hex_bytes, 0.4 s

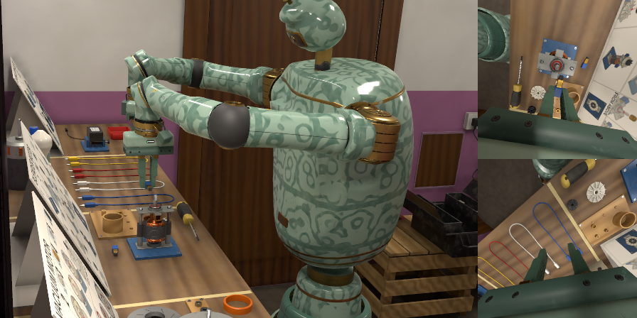R -242 509 1736, -1 100 -1, -5 -1 -100, 41. L -179 527 1472, 1 100 0, -94 1 -33, 13. Base. Camera 682, 2 30 96, 100 -7 0

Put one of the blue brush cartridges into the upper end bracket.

800800800800800800A186C2798A487ED8027EAF0C800800800
